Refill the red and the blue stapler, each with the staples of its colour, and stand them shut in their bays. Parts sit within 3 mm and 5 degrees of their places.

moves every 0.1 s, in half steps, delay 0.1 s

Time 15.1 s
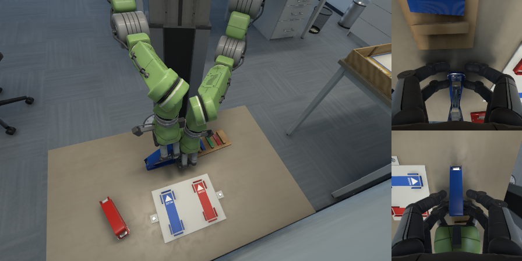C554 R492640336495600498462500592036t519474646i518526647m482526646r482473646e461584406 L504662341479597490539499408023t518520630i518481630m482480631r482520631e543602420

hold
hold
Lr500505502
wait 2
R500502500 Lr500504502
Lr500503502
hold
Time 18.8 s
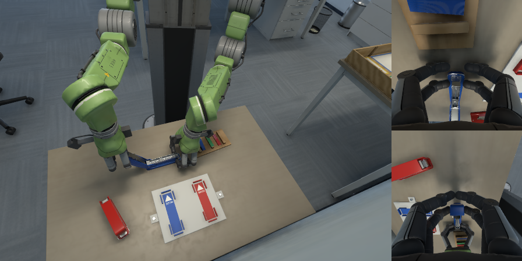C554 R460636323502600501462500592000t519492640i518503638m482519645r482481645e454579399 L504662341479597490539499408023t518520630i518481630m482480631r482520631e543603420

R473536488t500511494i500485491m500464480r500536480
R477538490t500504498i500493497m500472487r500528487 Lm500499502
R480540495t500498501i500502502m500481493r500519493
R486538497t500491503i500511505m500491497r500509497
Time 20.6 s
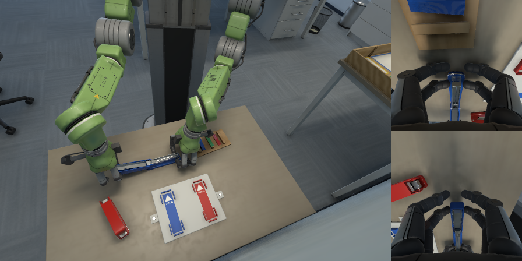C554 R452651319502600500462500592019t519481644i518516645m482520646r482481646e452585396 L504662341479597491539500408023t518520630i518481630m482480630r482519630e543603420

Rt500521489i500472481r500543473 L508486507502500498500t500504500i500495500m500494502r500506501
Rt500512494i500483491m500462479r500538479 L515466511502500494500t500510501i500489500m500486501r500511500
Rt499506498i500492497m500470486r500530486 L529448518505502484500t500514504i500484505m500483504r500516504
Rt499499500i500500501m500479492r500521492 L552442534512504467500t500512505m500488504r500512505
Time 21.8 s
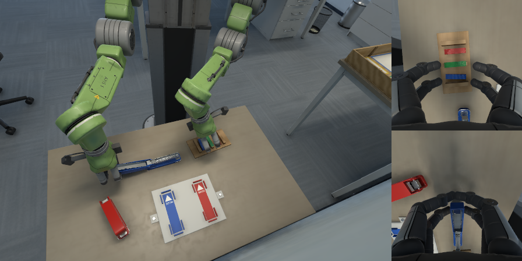C554 R452651320502600501462500592000t518492640i518502637m482519645r482482645e452585396 L529651357531594512535500406056t518536636i518464636m482464636r482536636e542595420

Rt500502499i500496499m500475489r500525489
Rt500495502i500505503m500484494r500516494
Rt500489504i500514506m500494498r500506498
Rt500487505i500517507m500498500r500502500
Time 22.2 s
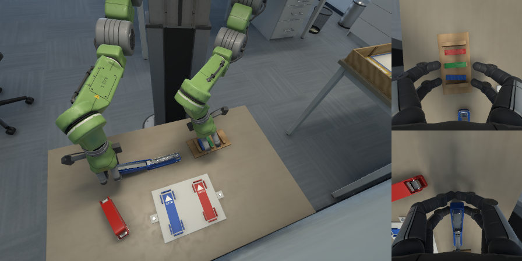C554 R452651320502600501462500592000t518489641i518504639m482520645r482481645e452585396 L530651357532594512535500406056t518536636i518464636m482464636r482536636e542595419

Rt500500501i500501500m500485494r500515494
Rt500518492i500477487m500467484r500533484
Rt500529483i500462474m500456472r500544472
Rt500522487i500471481m500457474r500543473
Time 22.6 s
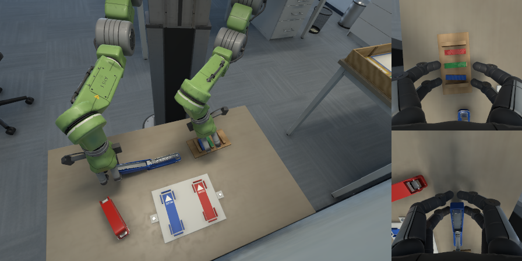C554 R452651320502600501462500592000t518492641i518503638m482519645r482482645e452585396 L530651357532594512535500406056t518536636i518464636m482464636r482536636e542595419

Rt500514492i500482489m500460477r500540476 L500502502
Rt500507496i500490495m500468484r500532483 L500508502
Rt500501499i500498500m500476490r500524490 L500518502
Rt500494502i500507504m500486495r500514495 L500528504
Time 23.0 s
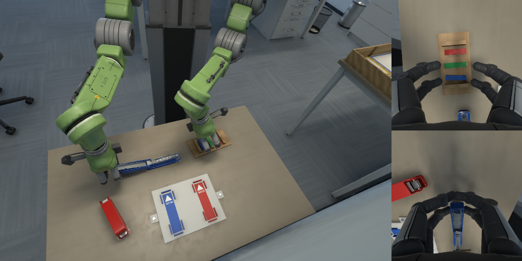C554 R452651320502600501462500592000t518492640i518502638m482519645r482482645e452585396 L530652357532594512535500406056t518536636i518464636m482464636r482536636e541595419

Rt500488504i500516507m500496499r500504499 L500532504498498500500
Rt500488505i500518507m500498500r500502500 L500528504
Rt500504499i500496498m500481493r500519493 L500520502500500500500t500498498i500503496m500503496r500497496
Rt500522489i500472483m500464481r500536480 L500510502t500495495i500505494m500505494r500495494
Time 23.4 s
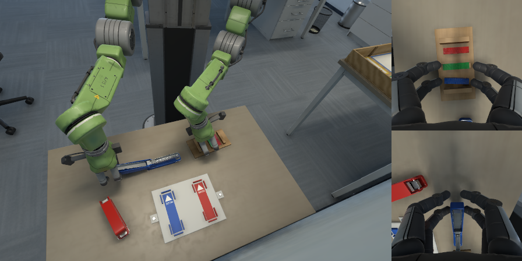C554 R452651319502600501462500592020t518480645i518516645m482521646r482480646e452585396 L529658357532594512536500407056t518536635i518464636m482464636r482536636e542598420

Rt500529484i500462475m500456473r500544472 L502504502i500505495m500505495r500495495
Rt500519489i500474482m500457473r500543472 L504502502i500504498m500505498r500496498
Rt500511495i500485492m500464480r500536480 L504502502i500503499r500497499
Rt500505498i500494498m500472487r500528487 L502502504t500499500i500503500m500503500r500497500
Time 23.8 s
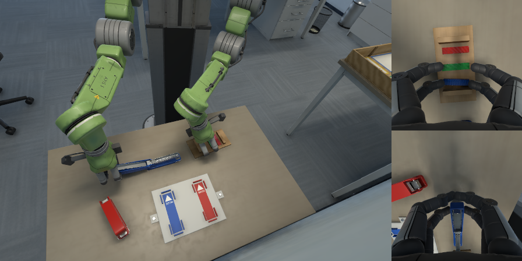C554 R452652320502600501462500592000t518492640i518502637m482519645r482482645e452585396 L530659357532594512535500407045t518531631i518470631m482470631r482531631e542598420

Rt500498501i500502502m500481493r500519493 L502502504t500498500m500500499r500499500
Rt500491503i500511505m500491497r500509497 Lt500502501i500501500m500501499
Rt500487505i500517507m500498500r500502500 L502500502t500500501i500503499m500505499r500495499
Rt500495502i500508503m500490497r500510497 L502494502t500499500i500505498m500507498r500494498
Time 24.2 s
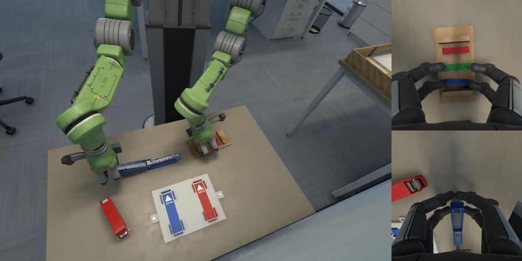C554 R452651320502600501462500592005t518487642i518508641m482520646r482481646e452585396 L530660357532594512535500407043t518531631i518472630m482470630r482531631e542599420

Rt500513494i500484491m500472487r500528487 L502488502
Rt500528485i500464476m500457474r500542473 L500482502t500498500m500507498r500493498
Rt500525486i500467478m500457472r500543472 L500478502t500498500i500496502m500502500r500497500
Rt500514492i500481488m500460476r500540476 L500480502m500503500
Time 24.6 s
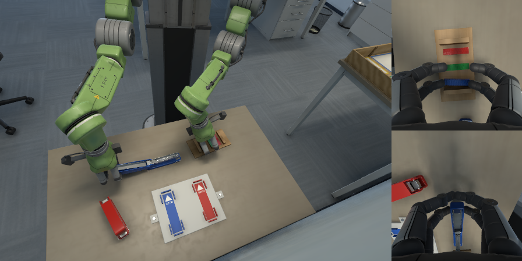C554 R452652319502600501462500592000t518492640i518502638m482519645r482482645e452585396 L530657357532594512536500407037t518529631i518477629m482470631r482531631e542598420

Rt500507496i500489494m500468483r500532483 L500482500r500496500
Rt500501499i500498500m500476490r500524490 Lm500504499
Rt500494502i500506504m500486495r500514495 Lr500495499
Rt500488504i500516507m500496499r500504499 L502500502m500505499
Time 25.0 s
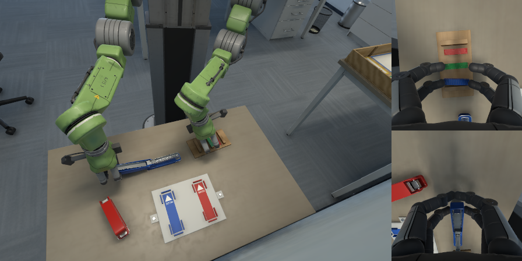C554 R452651320502600501462500592000t518491641i518503639m482519645r482481646e452585396 L530654357532594512535500406040t518528631i518472631m482470631r482530632e542597420

Rt500488504i500517506m500498499r500502499
Rt500504499i500496498m500481493r500519493 Lr500494498
Rt500522490i500472483m500464481r500536481 Lm500506498
Rt500529484i500462474m500456472r500544472
